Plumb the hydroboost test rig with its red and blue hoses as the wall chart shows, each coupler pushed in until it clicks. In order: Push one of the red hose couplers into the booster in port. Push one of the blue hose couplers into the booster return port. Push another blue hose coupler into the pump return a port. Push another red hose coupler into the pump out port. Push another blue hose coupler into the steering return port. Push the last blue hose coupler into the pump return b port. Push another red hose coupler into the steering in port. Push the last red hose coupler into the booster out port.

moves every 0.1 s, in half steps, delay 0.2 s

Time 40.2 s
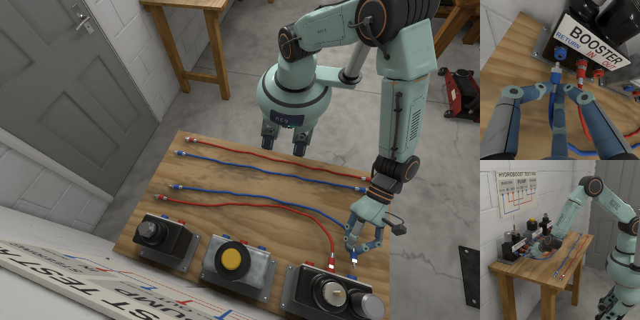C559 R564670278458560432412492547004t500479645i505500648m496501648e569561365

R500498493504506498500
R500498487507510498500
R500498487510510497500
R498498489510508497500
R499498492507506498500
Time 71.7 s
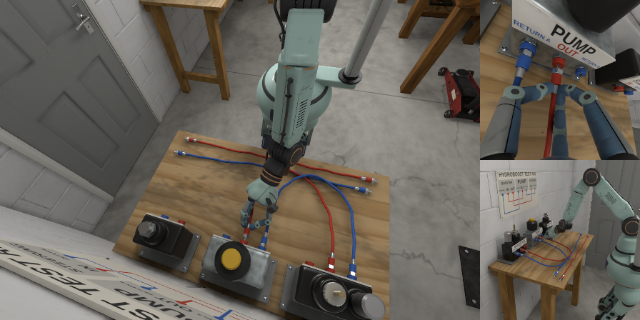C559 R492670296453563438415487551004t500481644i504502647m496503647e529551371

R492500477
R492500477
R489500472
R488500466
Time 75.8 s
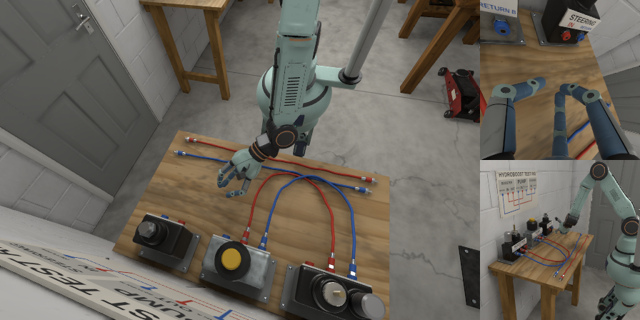C559 R474661326429564470453488587018t500466646i507504647m493504647e529543381

R458504556502536501500
R456506557503538500500
R457506555501538498500
R457508555500538500500
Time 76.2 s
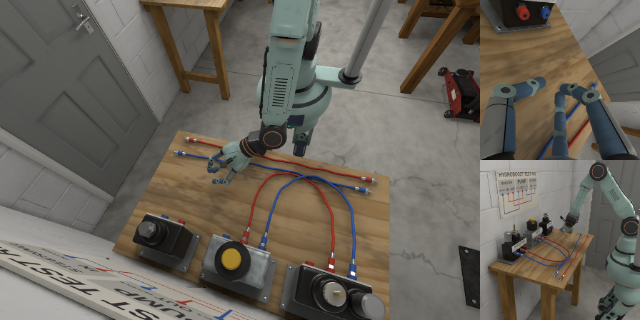C559 R465662340423564491479487597018t500466646i507504647m493504647e526543381

R455510554500538500500
R455512551500536500500
R456514552501536498500
R454516553503538500500
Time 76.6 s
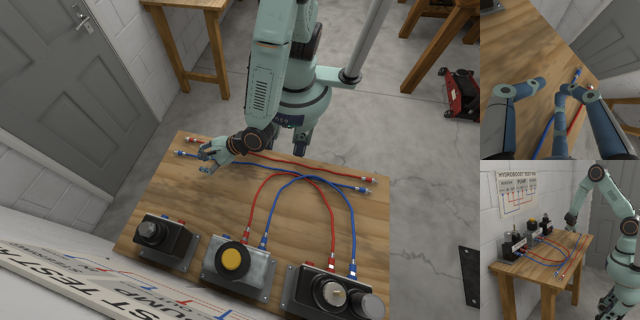C559 R455664352425564513507488599018t500466646i507504647m493504647e520546380

R453520550502536501500
R454526548500530500500
R457530545500522500500
R463530540
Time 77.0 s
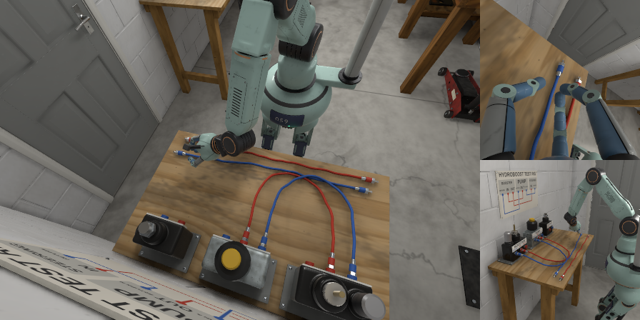C559 R445668364431564534534487593018t500466646i507504647m493504647e512551378

R473524527
R486514515500500500500
hold
hold
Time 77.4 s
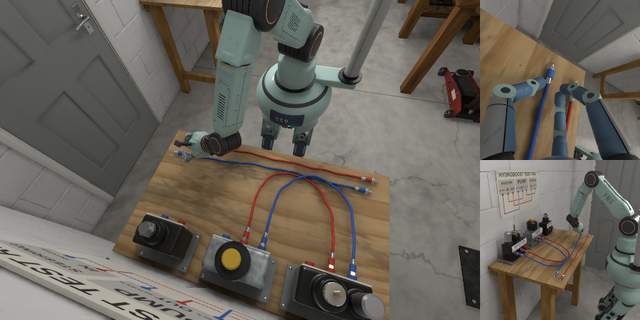C559 R437673372434564539540487591018t500466646i507504647m493504647e504555378

hold
hold
R488506503500498500500
R480516507500496500500
R478524509499494502500
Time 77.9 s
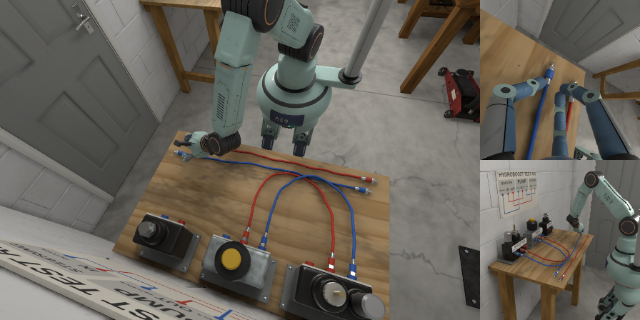C559 R437674372434564539540487591018t500466646i507504647m493504647e504556378

R481528509499494502500
R488530506500496500500
R493528502
R497522500500498500500
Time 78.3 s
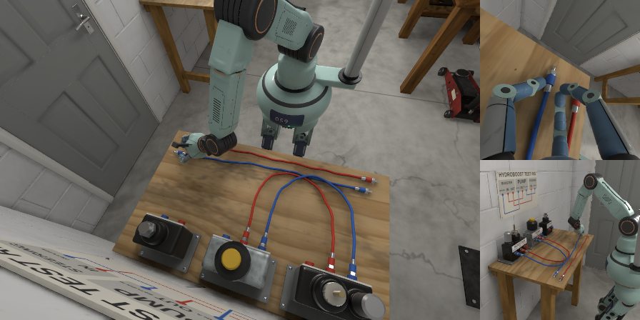C559 R433679374432564536537487592018t500466646i507504647m493504647e500559377

R500516500
hold
Rt500500501m499499501
R500506500t500501501
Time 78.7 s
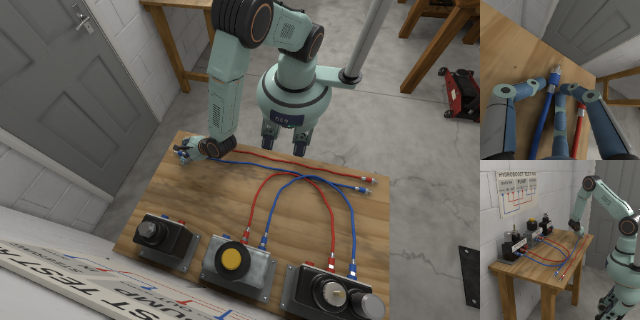C559 R432683374432564535536487592018t500466646i508504647m494504646e497562376

Rt500502501
Rt500505500i496498500m503497500
Rt500506500
R500504503i496498499
R500504503t500506499
Rt500506500
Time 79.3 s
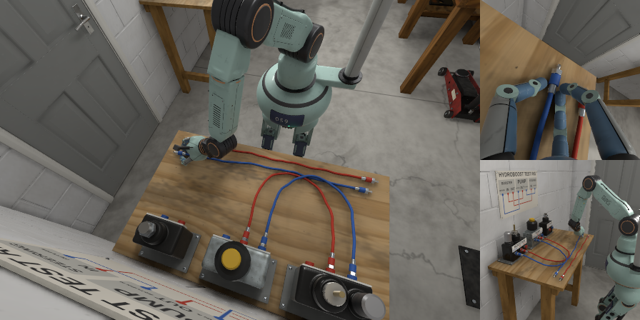C559 R432683373431564535536488593014t500469647i508503648m495504647e498562376

hold
Rt500505500
Rt500505498i489496494m509495495
Rt500506497i487494493m511494494
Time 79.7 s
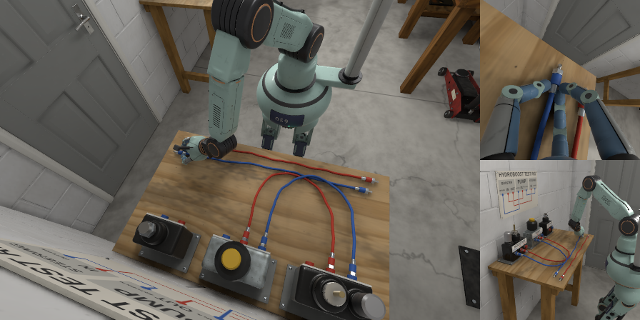C559 R432683373432564535536487593010t500475647i508502648m495502647e498563376

Rt500507497i486494493m512493494
Rt500507497i485494492m512493493
Rt500508497i484493491m513493492
Rt500509497i483493490m514493491
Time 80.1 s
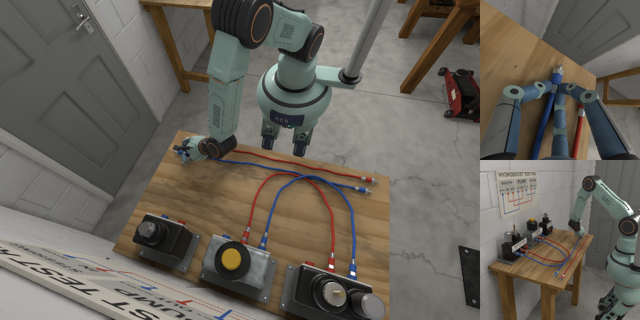C559 R432683374432564535536487593007t500477646i507502648m496502647e497563376

Ri482492489m515492489
Rt500510496i481492488m516492489
Rt500511495i480491487m517491488
Rt500512495i479491486m518490487
Ri478490485m519490486
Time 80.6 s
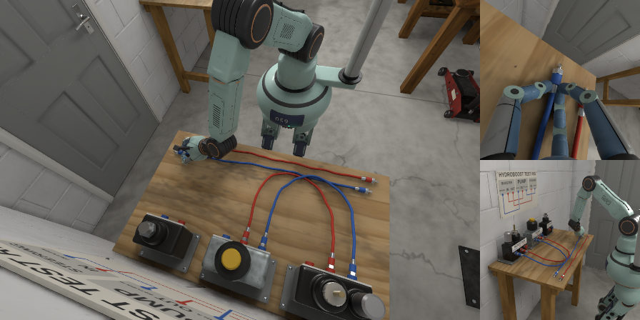C559 R432683374432564535536487593007t500477646i507501648m496501647e497563375

Rt500513494i477489484m520489485
R500498500t500514494i476489484m521489485
R501484498t500515493i475488482m522488483
R501466496500498500500t500516493i474488482m523488482
R500458487500486500500i474487480m524487481
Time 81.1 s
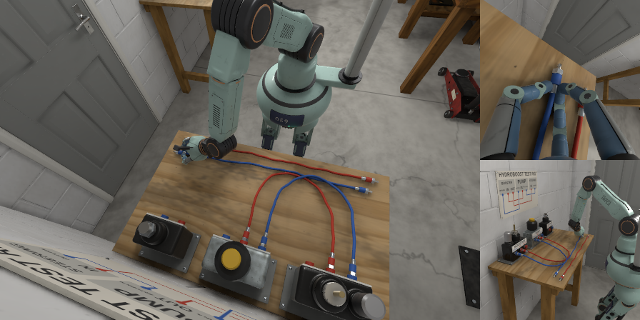C559 R432683374432564535536487593006t500478646i507501648m496501647e498563376

R498456476500474500500t500517492i473487479m525487480
R497464470499468502500t500518491i472486478m526486479
R498474469499464502500t500519491i471486477m527486478
R498480469499462502500i470485476m528485477
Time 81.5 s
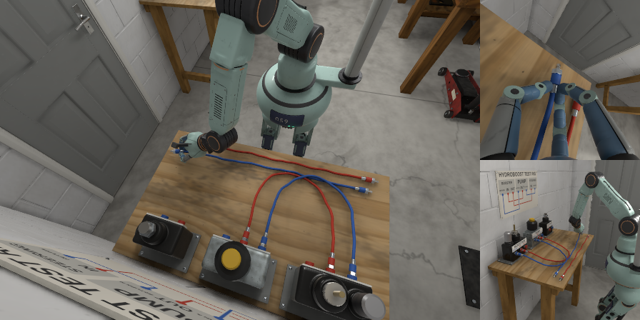C559 R432675370429564528526487596006t500478646i506501648m496501647e501556380

R497484468499464502500t500520490i469485475m528485475
R496486465500464500500t500521490i469484474m529484475
R497488463500462500500t500522489i468484473m530484473
R500490463499462502500i467484471m531483472
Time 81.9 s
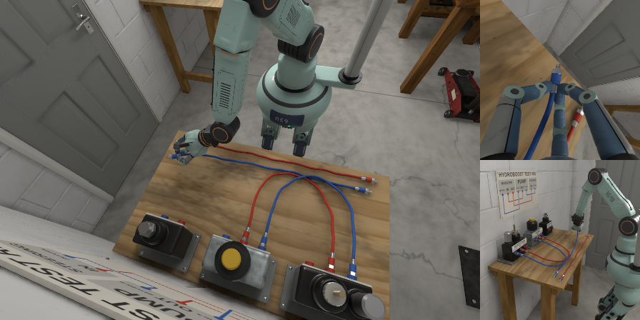C559 R431670363423563507499488599005t500478645i506501648m496501647e504551384

R499492464499464502500t500523488i467483470m532483471
R499494462499464502500i466483469m532482469
R500494463499462502500t500524487i465482468m533482469
R500496463500462500500t500525486i465482467m534481467
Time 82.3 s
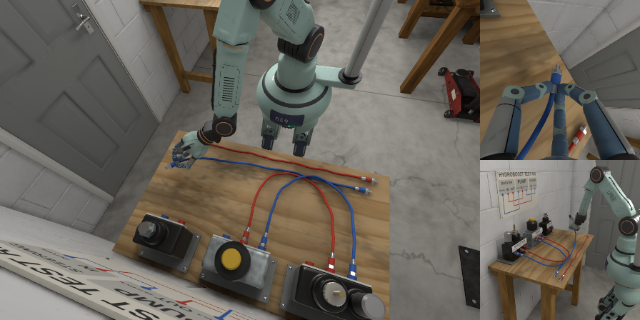C559 R431668354424563485471488595005t500479645i506501648m496501647e503548387

R500498463500462500500t500526486i464481466m534481466
R499498462499462502500t500526485i463481464m535481465
R499500462497462500500t500527485i463480463m536480464
R499502462497462500500t500527484i462480462m536480462
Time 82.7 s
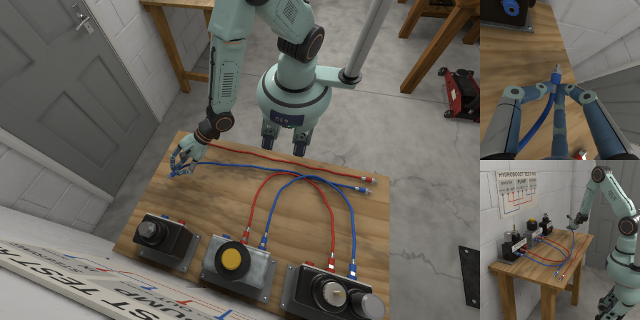C559 R431667345431563464446487583005t500479645i506501648m496501647e501548389

R497502460499462502500t500528483i461480460m537480461
R496502462499462502500t500529483i461479459m538479460
R495504459499464502500i460479458m538479459
R493506455500468500500t500529482i460479456m539478457
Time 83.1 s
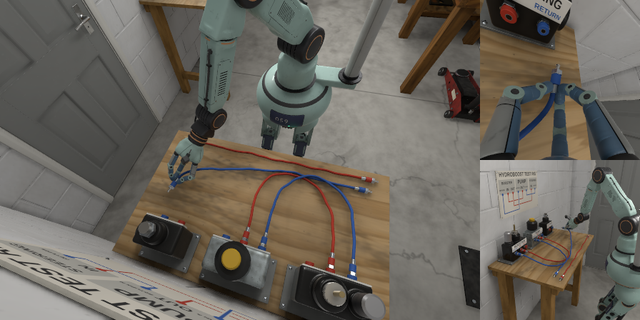C559 R432667336443562446425487565004t500479645i506501648m496501647e497550391

R491508451500476500500t500530481i459478455m539478456
R491506461498488499500t500531481i459478454m540478455
R494506471498494499500t500526485i462480462m536480463
R496500485t500523487i465481467m533481468
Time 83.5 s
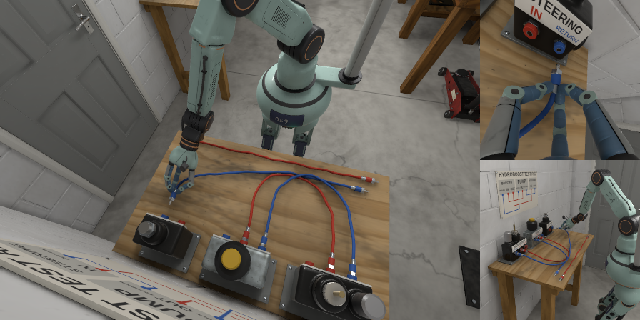C559 R431668326457561434412487546004t500480645i506502648m497501647e492554390

R499500494
hold
hold
hold
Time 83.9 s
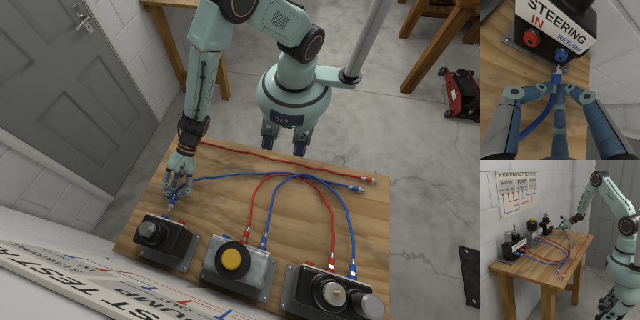C559 R430669322459561433411488544004t500479645i506501648m496501647e491555389

R499502494496504502500
R498504489493508502500
R498504486494508501500
R497500490496506502500
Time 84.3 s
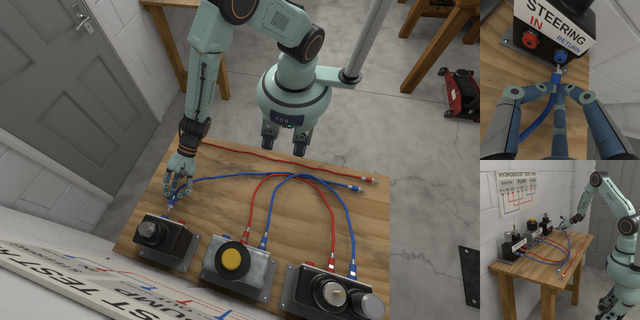C559 R430669321457560432412488546004t500479645i506501648m496501647e491556388

R498500496
hold
hold
hold
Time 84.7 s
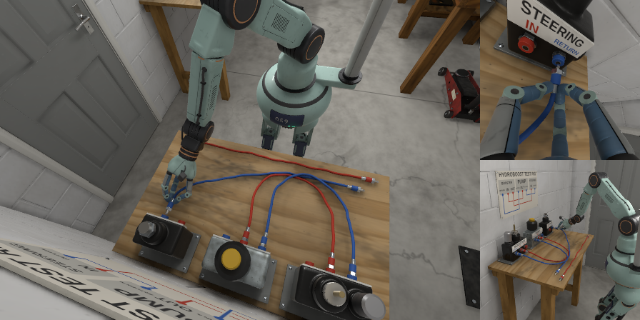C559 R429670319454558433414488549004t500479645i506501648m496501647e492557386

hold
R500500497
R500500493500502500500
R500500490
R497498490
R496498492
R498500493
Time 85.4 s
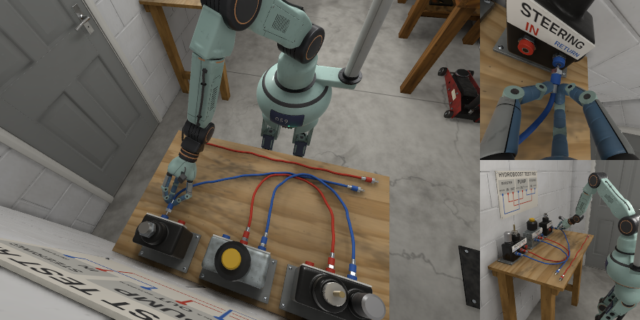C559 R429670318453558433414488550004t500479645i506501648m496501647e492558385

Rt500527485i462480462m537479462
Rt500530482i459478456m539478456
Rt500533478i457477449m541477449
Rm541477450
R498500493
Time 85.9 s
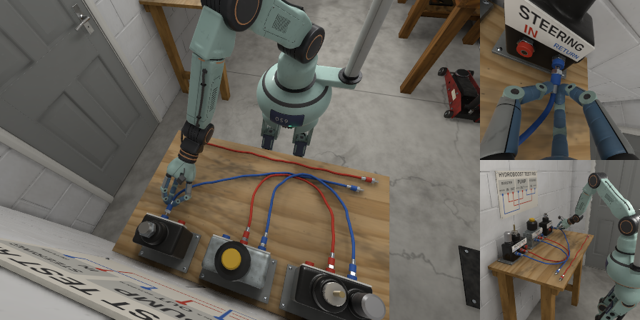C559 R429670317453558433414488550004t500480645i505502648m496501647e492558385

R497500490t500532479
R495500486
R495502484
R493500482
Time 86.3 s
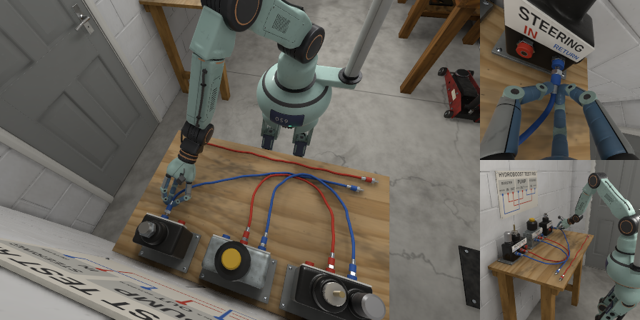C559 R429669316453558433414488550004t500480644i505502648m496502647e492558385

R491500478500500500500
R491500476
R490500473
R492500474
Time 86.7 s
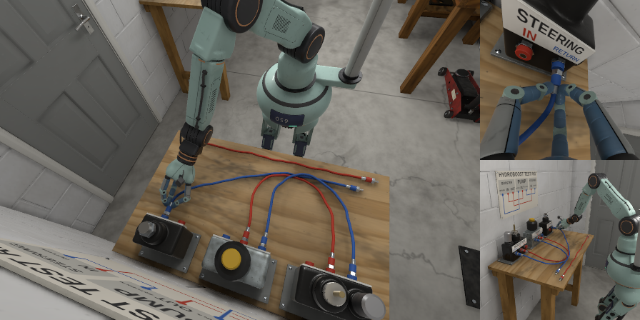C559 R428669315453558433414488550004t500481644i505502647m496502647e492559384

R490500473
Ri458476450
hold
hold
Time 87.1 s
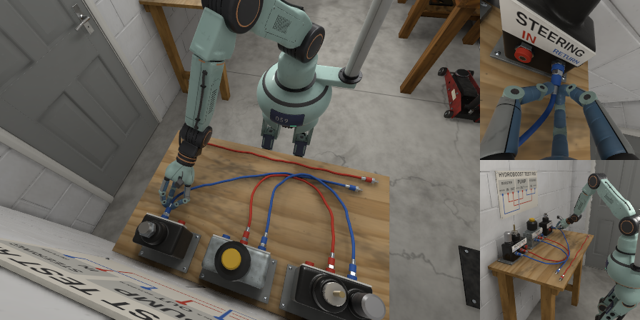C559 R428670314454559434414488550003t500481644i505503647m496502647e492559384

R491500481t500531480
R496500489
R498500496
R500500503
R500500503
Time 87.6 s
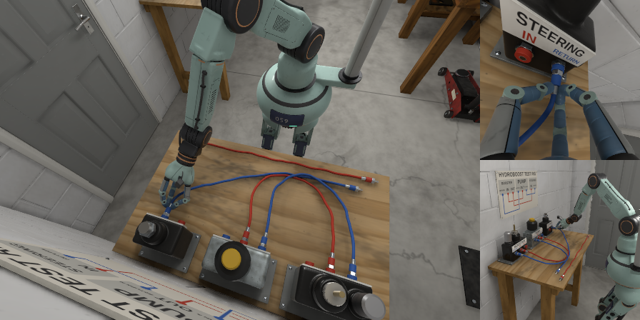C559 R428670314454559433414488550003t500481644i505503647m496502647e492559384

hold
hold
hold
Rt500515491i469482470m531482470
Rt500482499i502502499m497502499
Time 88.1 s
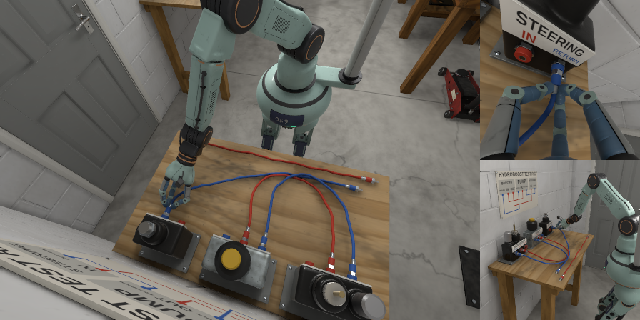C559 R428670314453558433414488550004t500481644i505502648m496502647e492558384

Rt500482498
Rt500482498
Rt500491501
Rt500500503
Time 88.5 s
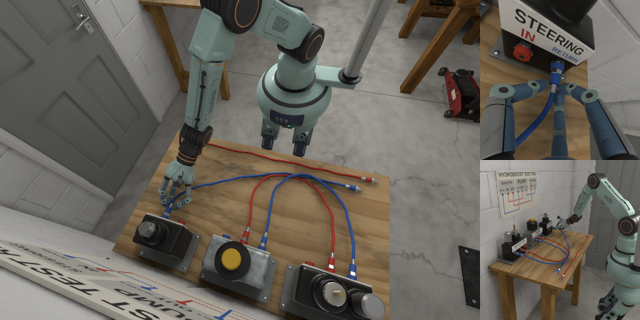C559 R428670315453558433414488550017t500466642i507503647m493503646e492559384

Rt500505504
hold
R500500500
Rt500501501
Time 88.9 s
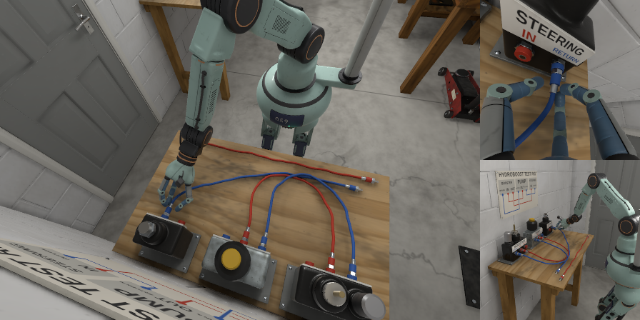C559 R428670315453558433414488550019t500464645i508504647m493504646e492558384

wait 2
R512484507
R528468516500498500500
R551464522500492500500
R568470526502486501500
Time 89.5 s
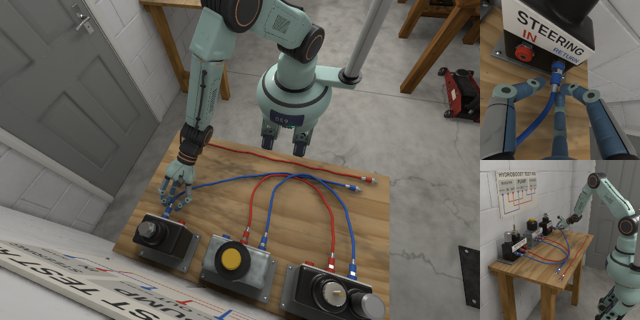C559 R429668315453558433414488550018t500466647i508504647m493504647e493557385

R577476524503476500500
R579480524503468500500
R582484523504464501500
R582486521504462501500
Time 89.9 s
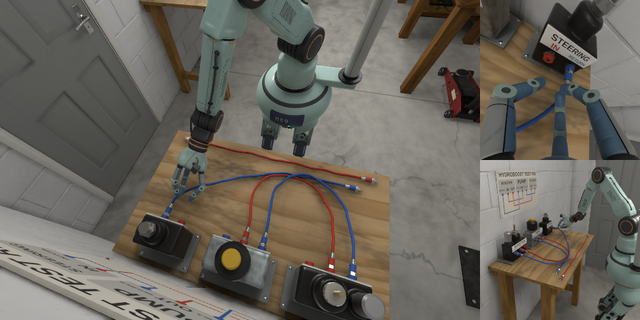C559 R443661320460558429409487540018t500466647i508504647m492504647e500548390

R582488521504462501500
R580490519504462501500
R580492517504462501500
R583492516503462500500
